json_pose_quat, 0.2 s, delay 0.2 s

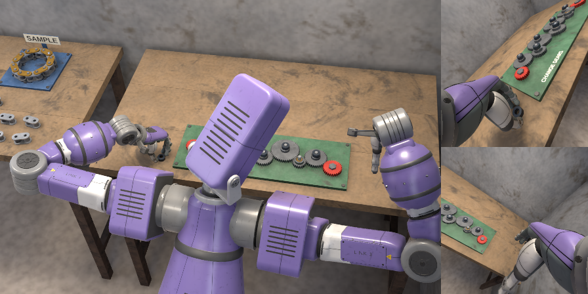R 320 -364 307, 0 0 -100, 100 0 0, 96, tips 15 -12 123, 21 106 124, 4 106 125, -13 107 122. L 410 294 22, 0 0 -100, -92 40 0, 26, tips 15 -25 124, 23 -66 126, 6 -67 126, -10 -40 66. Base. Camera -677 -317 1390, 63 23 -74, 28 -96 -6
{"right": {"position": [0.320, -0.364, 0.307], "rotation": [0.000, -0.707, -0.707, 0.000], "gripper": 0.096, "thumb": [0.015, -0.012, 0.123], "index": [0.021, 0.106, 0.124], "middle": [0.004, 0.106, 0.125], "ring": [-0.013, 0.107, 0.122]}, "left": {"position": [0.410, 0.294, 0.022], "rotation": [0.001, -0.547, 0.837, 0.001], "gripper": 0.026, "thumb": [0.015, -0.025, 0.124], "index": [0.023, -0.066, 0.126], "middle": [0.006, -0.067, 0.126], "ring": [-0.010, -0.040, 0.066]}, "base": [0.000, 0.000, 0.000]}

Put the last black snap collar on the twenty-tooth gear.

{"left": {"position": [0.409, 0.294, 0.015], "rotation": [0.001, -0.545, 0.838, 0.000], "gripper": 0.004, "thumb": [0.015, -0.038, 0.122], "index": [0.023, -0.057, 0.124], "middle": [0.006, -0.059, 0.123], "ring": [-0.010, -0.040, 0.064]}}
